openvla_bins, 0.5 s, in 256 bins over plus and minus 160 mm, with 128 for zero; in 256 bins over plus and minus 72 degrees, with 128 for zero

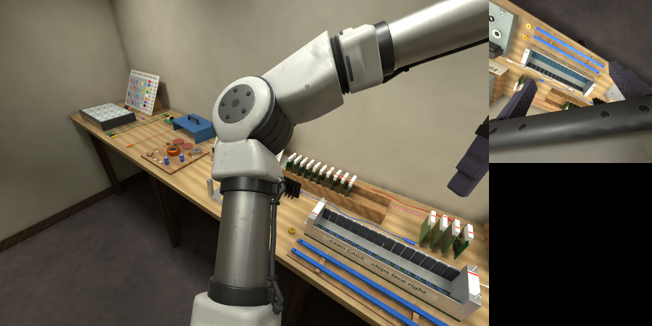R 322 23 261, 0 83 56, -100 4 -6, 110. Base. Head -4 34. Camera 634, 0 -83 -56

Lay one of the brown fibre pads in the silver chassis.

128 128 128 128 128 128 255 162 186 121 128 128
